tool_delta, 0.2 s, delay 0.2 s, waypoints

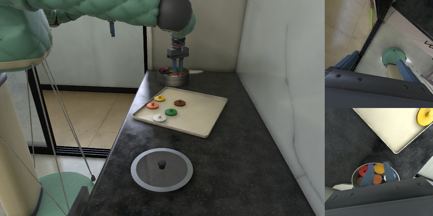R 84 416 1209, 1 100 0, -86 1 -52, 27. L -308 272 1487, 0 100 0, 24 0 -97, 110. Base. Camera 515, 0 47 88, 100 0 0

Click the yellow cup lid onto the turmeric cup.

R552589506499500501500 L501499501500500500500 B500500500
